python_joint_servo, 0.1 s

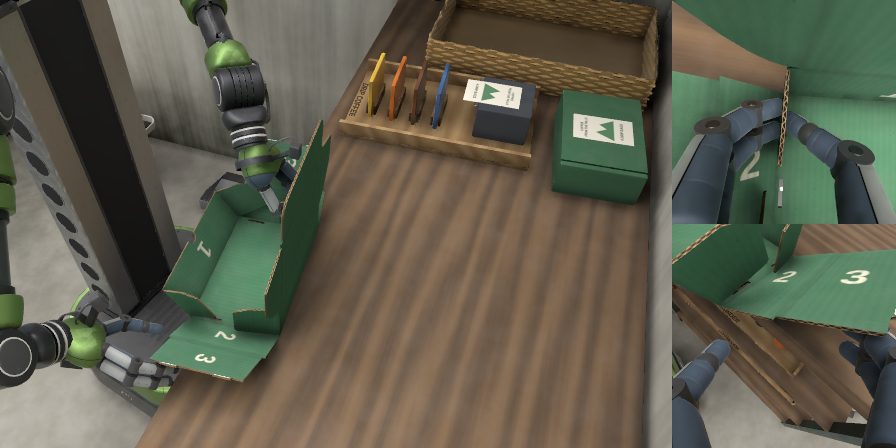R joints 46 12 48 33 -102 -46, 435 -332 851, 61 59 -53, 79 -53 31, 98, tips 0 -58 145, 12 57 147, -12 57 147. L joints -36 -9 86 8 -28 126, 456 9 874, 50 15 -86, 29 -96 0, 0, tips 0 7 144, 12 -8 146, -12 -8 147. Torso joints 813. Base. Camera 933 -601 1687, -36 56 -74, 84 54 0
right.servo_j([0.795, 0.204, 0.846, 0.569, -1.780, -0.810])
right.gripper.move(0.098)
right.move_thumb(0.000, -0.058, 0.145)
right.move_index(0.012, 0.057, 0.147)
right.move_middle(-0.012, 0.057, 0.147)
left.servo_j([-0.629, -0.163, 1.509, 0.146, -0.493, 2.198])
left.gripper.move(0.000)
left.move_thumb(0.000, 0.007, 0.144)
left.move_index(0.012, -0.008, 0.146)
left.move_middle(-0.012, -0.008, 0.147)
torso.move(0.813)
base.move(0.000, 0.000, 0.000)

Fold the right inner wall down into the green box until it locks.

right.servo_j([0.746, 0.047, 1.165, 0.557, -1.805, -0.682])
right.gripper.move(0.101)
right.move_thumb(0.000, -0.060, 0.145)
right.move_index(0.012, 0.058, 0.147)
right.move_middle(-0.012, 0.058, 0.147)
left.servo_j([-0.625, -0.163, 1.503, 0.161, -0.495, 2.189])
left.move_thumb(0.000, -0.014, 0.132)
left.move_index(0.012, 0.009, 0.138)
left.move_middle(-0.012, 0.015, 0.134)
